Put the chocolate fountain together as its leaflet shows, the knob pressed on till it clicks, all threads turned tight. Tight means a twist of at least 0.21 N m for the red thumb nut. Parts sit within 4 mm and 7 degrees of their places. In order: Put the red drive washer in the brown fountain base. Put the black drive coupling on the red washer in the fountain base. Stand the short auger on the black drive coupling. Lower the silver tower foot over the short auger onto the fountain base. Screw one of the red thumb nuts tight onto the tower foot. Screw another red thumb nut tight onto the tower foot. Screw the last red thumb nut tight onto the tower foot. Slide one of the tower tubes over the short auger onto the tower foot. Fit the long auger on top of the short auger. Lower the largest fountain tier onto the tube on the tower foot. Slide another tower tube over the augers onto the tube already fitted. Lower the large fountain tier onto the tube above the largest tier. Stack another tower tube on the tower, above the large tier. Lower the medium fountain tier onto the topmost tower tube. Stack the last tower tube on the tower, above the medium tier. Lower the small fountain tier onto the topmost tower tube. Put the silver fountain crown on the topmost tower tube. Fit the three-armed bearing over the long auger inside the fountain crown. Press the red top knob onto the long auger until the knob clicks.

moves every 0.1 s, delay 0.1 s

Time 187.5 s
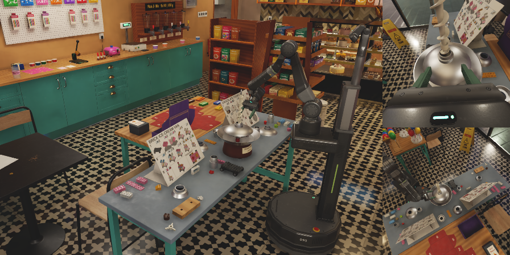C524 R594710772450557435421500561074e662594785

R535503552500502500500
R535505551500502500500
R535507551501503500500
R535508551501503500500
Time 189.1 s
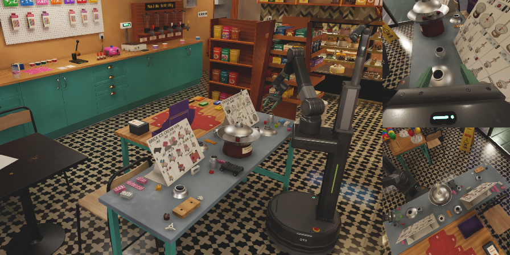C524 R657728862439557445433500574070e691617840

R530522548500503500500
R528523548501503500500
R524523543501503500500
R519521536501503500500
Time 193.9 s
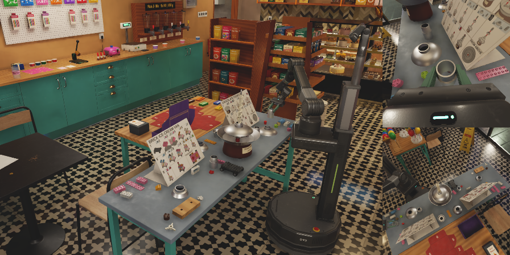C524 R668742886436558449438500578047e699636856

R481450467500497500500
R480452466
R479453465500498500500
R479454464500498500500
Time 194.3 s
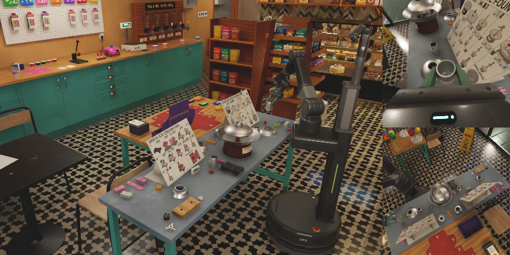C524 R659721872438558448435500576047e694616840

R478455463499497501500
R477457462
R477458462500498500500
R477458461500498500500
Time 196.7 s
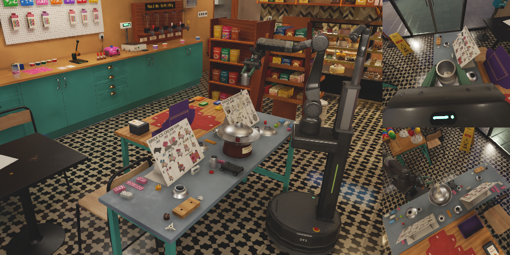C524 R585635759450558436421500561047e700582764

R488504486500499500500
R495502495
hold
hold
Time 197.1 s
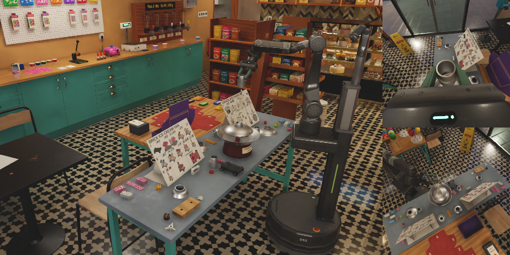C524 R580637753451558435420500560047e697582764

R501499500
R501500500
R502505501499500501500
R502512502
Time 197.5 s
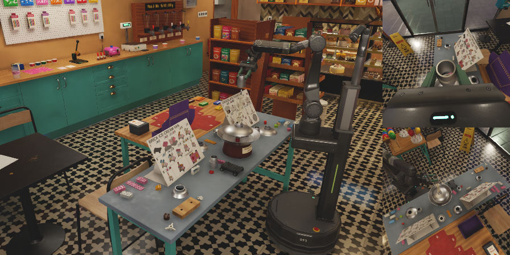C524 R580638753451558435420500560047e697582764

R502520502
R502525500
R501527499
R501528500
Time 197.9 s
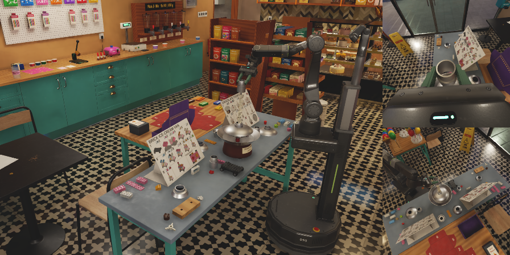C524 R580648754450557435420500560047e694583765

R501529500
R501531500
R501536500
R501541500
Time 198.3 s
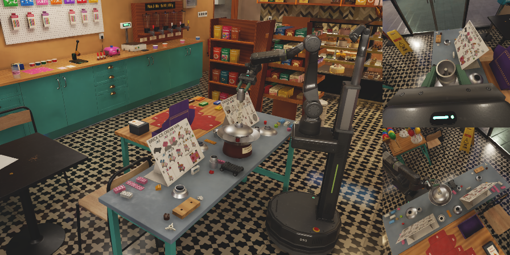C524 R580663754450557435420500560047e688584766

R501543500
R501543500
R501543500
R501542501
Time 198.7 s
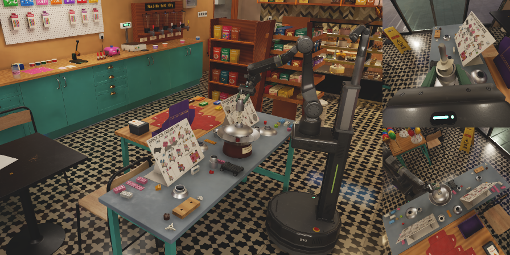C524 R580683753450557435420500560047e676586769

R501537500
R501530500
R502522500
R502516500
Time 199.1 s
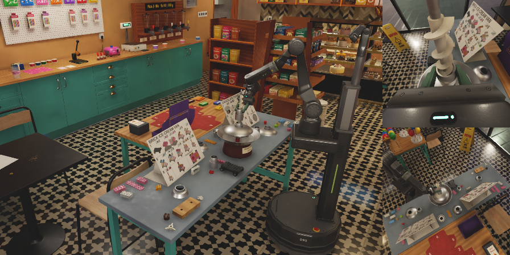C524 R580696754450557435420500560047e668590772

R501513500
R501513500
R501511500
R501509500
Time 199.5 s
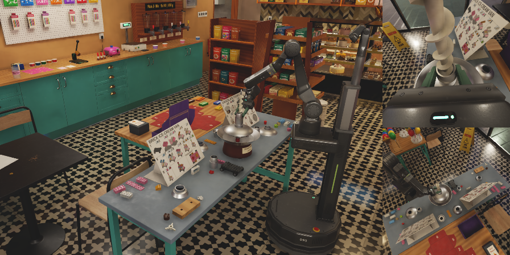C524 R580703753451557435420500560047e661593774

R501505500
hold
hold
R501501500500500500516
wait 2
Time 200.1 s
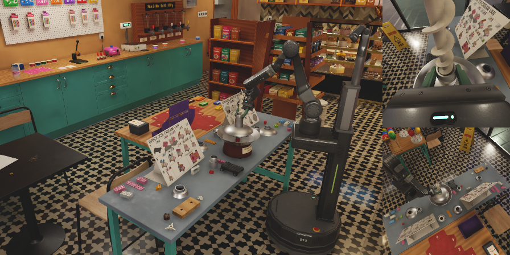C524 R580704754450557434420500560047e660593774

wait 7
R502499500
hold
R502500501
hold
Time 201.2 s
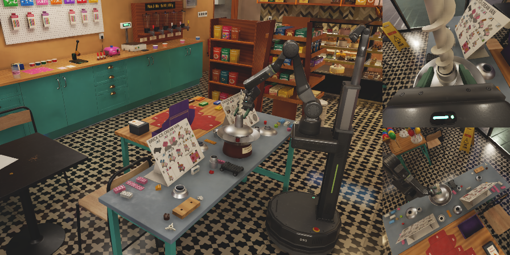C524 R580704754450557435420500560063e660593774

hold
R505495504
R509491510
R516484520
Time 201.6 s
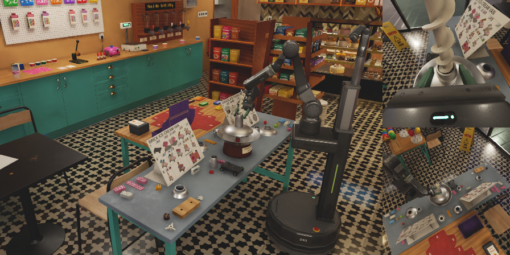C524 R581704755450557435420500560063e661593774

R522480529500500500519
R529481539
R533487545
R535501548
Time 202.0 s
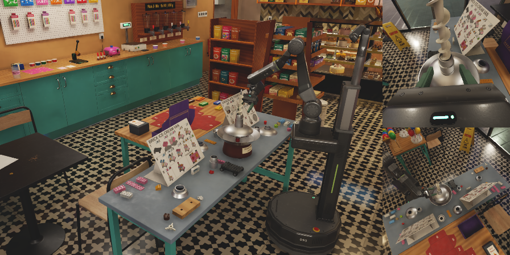C524 R590697767450557435420500561075e671589777

R536515548
R535523547
R535527545
R536530543
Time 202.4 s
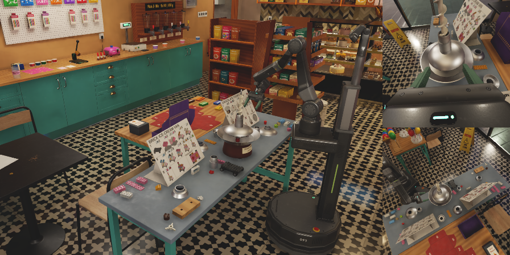C524 R608702791450557435420500561082e673592792

R536531542
R536532542
R536533542
R536534541
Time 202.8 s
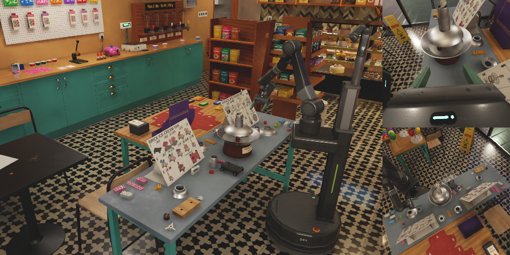C524 R624716809450557434420500561082e672600811

R535535540
R535536539
R535536539
R535537538
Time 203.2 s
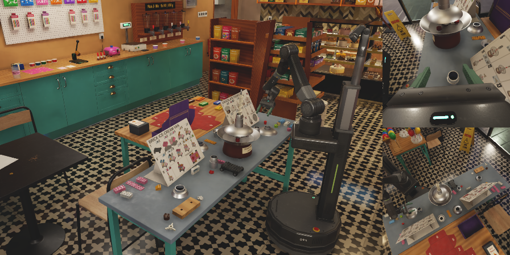C524 R638729825450557434420500561082e674609826

R534537536
R530535532
R525530527
R517522519
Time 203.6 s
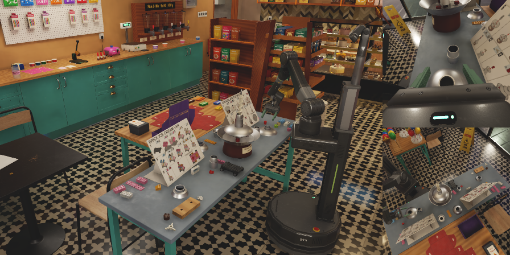C524 R652745841450557434420500561082e681624844

R510513511
R505506504
hold
hold
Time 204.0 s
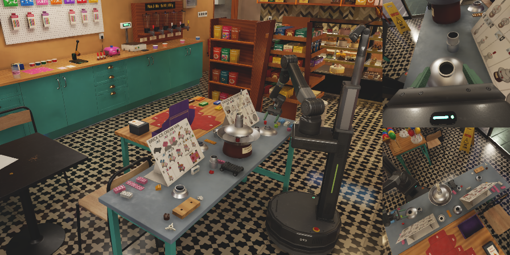C524 R658752847450557434420500560082e684631850

hold
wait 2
R499499498
hold
hold
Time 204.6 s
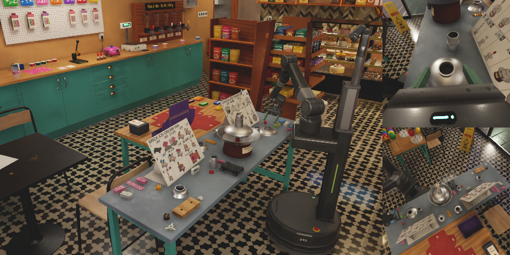C524 R658752847450557435420500560082e683631850

hold
R498504495
R495510491
R492518487501499500500
R490522485
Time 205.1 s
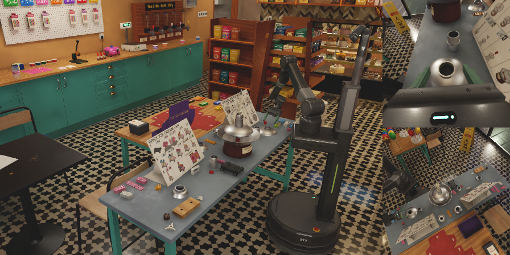C524 R656755845450557435420500560082e681634851

R493520489
R497515494
R499508497
hold
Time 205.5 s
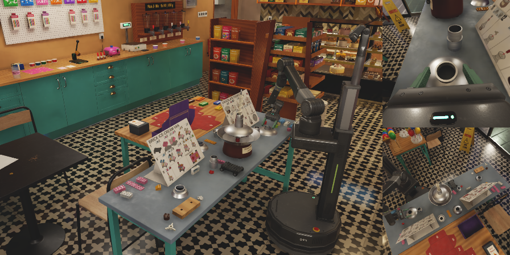C524 R653763841451557434420500560082e678639853

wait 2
R500499499500500500460
R500499499500500500460
R501499499500500500460
hold
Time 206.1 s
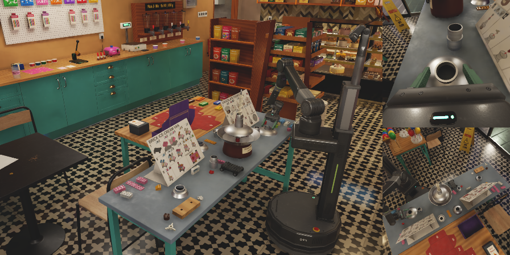C524 R653763841451558435420500560082e678639853

R500500499500500500460
R500500499500500500460
R500500499500500500490
R500500499500500500490
R500500499500500500490
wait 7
R500493499
R501485499
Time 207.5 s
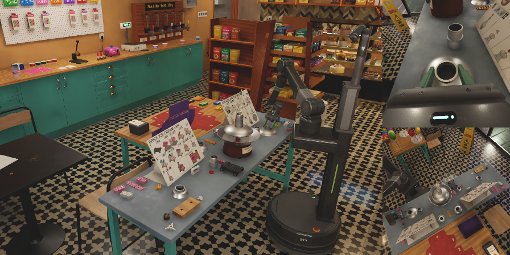C524 R653763841451557434420500560057e678639853

R505471497
R510458495
R513448492
R513443488
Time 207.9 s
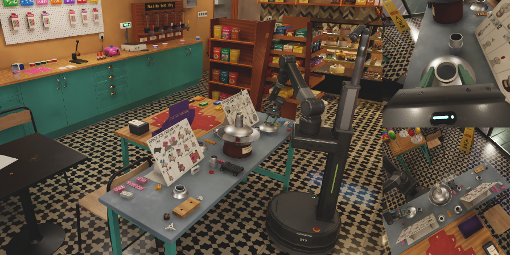C524 R655751840451558435420500560057e681628847

R503442482
R491443478
R484444476
R483444475
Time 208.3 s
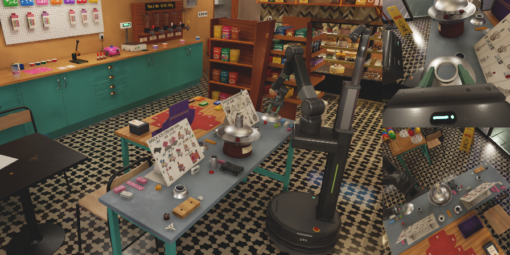C524 R656727833451558435420500560057e685608830

R482445474
R481446474
R480447474
R479447474
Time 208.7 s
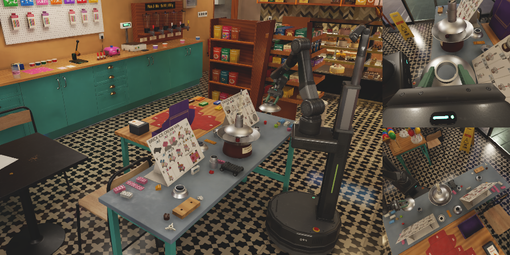C524 R648702822451558435420500560057e688593805

R478448473
R476449472
R475450471
R474451470
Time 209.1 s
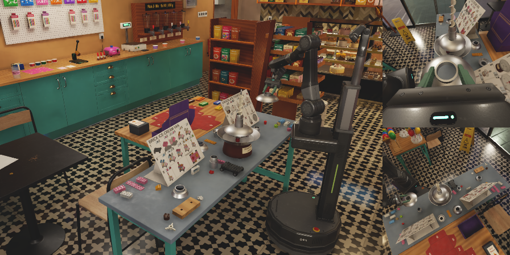C524 R636677809451558435420500560057e696584778

R472453470
R470454469
R468456468
R467459467
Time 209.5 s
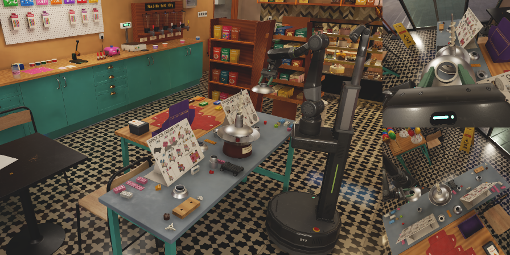C524 R623656795451558435420500560057e704582765

R465462465
R463465464
R461471462
R458478461
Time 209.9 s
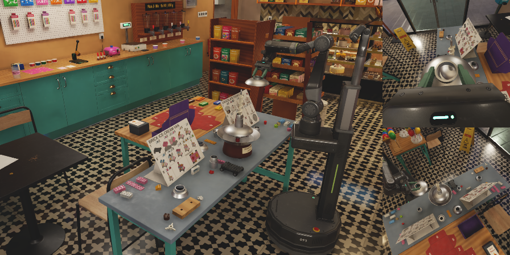C524 R610642782451558434420500560057e707582762

R456488459
R457497458
R462507462
R469514468
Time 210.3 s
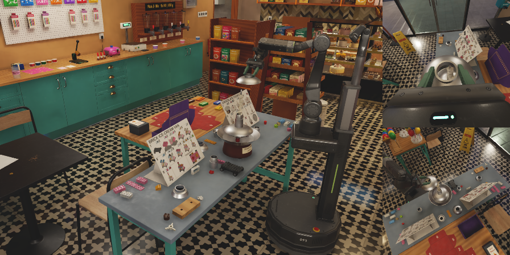C524 R589636762451558434420500559057e701582764

R479514478
R488510488
R495505496
hold
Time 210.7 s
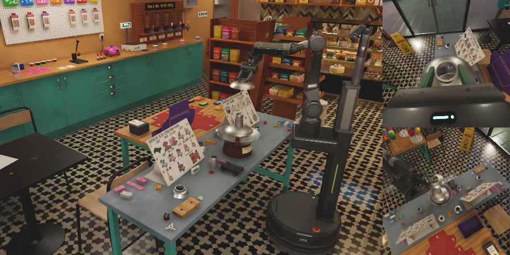C524 R581641753451558434420500560057e697582764

hold
R501500501
hold
R501500501
R501500502
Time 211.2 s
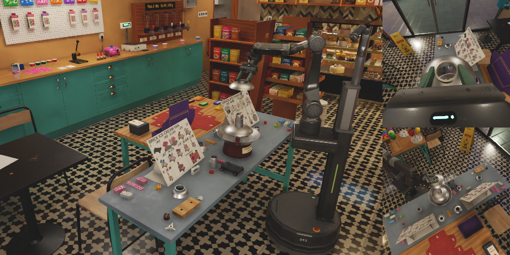C524 R581641753451558434420500560057e696582764

hold
hold
hold
R501506501
R501514501
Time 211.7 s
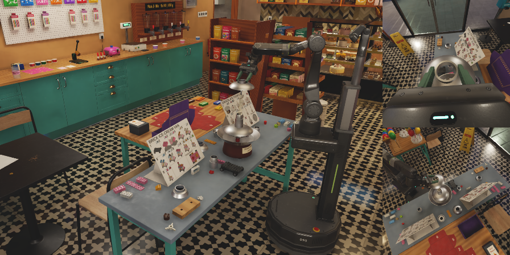C524 R581643754451558435420500560057e696582765

R501522501
R501526501
R501529500
R501530500
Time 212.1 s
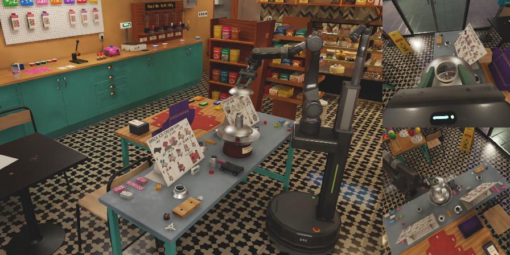C524 R581654754451557434420500560057e692583765

R501532500
R501535500
R501539501
R501543501
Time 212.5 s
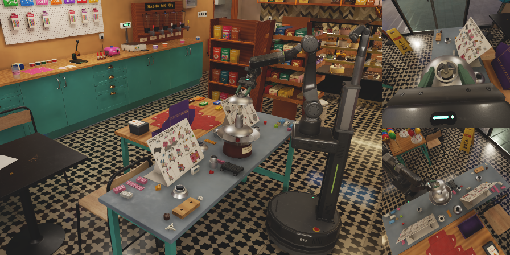C524 R581670754451557434420500560057e684584767

R502544500
R502543500
R501535501
R501526501
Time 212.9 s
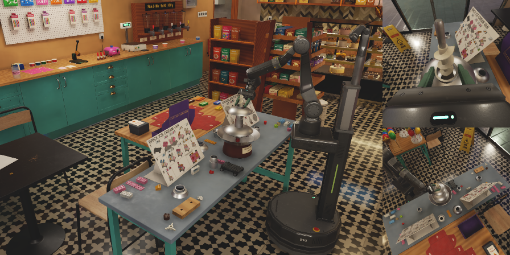C524 R581689754451557434420500560057e672588770

R502518500
R502514499
R501512500
R501510500
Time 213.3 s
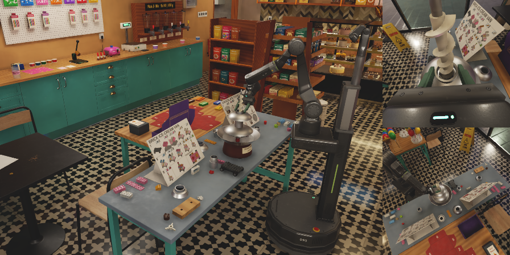C524 R581696754451558434420500560057e667590772

R501505500
hold
hold
R502498500
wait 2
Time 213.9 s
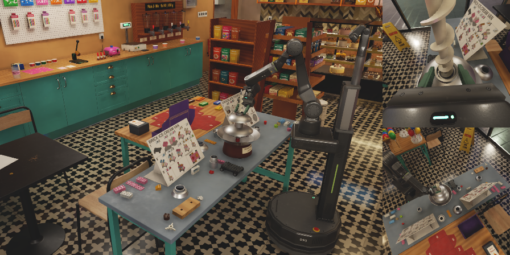C524 R581698754451558435420500560057e666590772

hold
R502498500
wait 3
R501504500
R501510500
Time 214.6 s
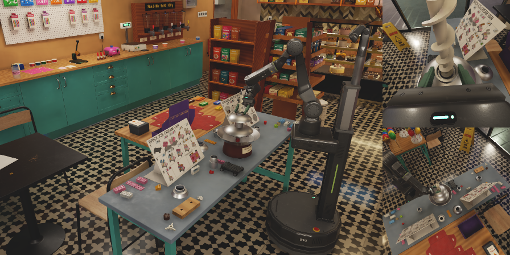C524 R581698754451557435420500560057e665591773

R502514500
R502512500
R502507500
hold
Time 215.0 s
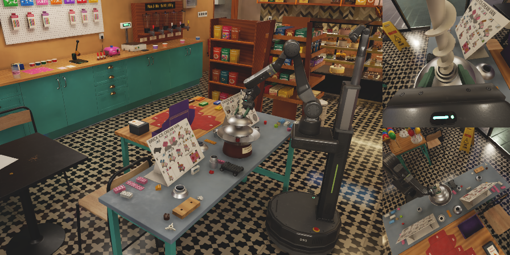C524 R581704754451557434420500560057e661593774

hold
hold
R501499500500500499517
hold
hold
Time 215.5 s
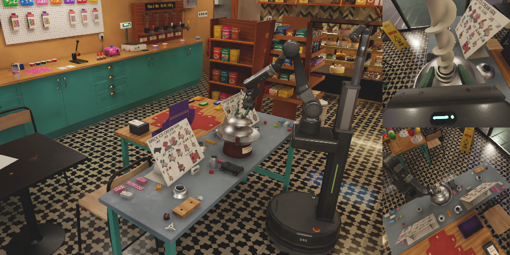C524 R581704754451558434420500560057e661593774

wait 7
R501500500
hold
hold
hold
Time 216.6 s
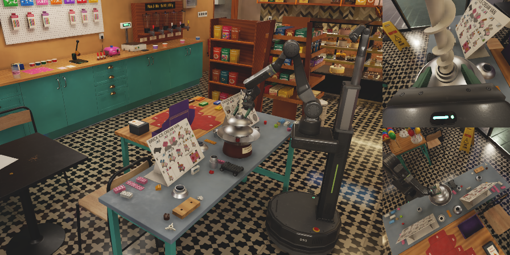C524 R581704754451558434420501560074e661593774

R504496504
R509492510
R517486520
R523482529500500500496
R530481538
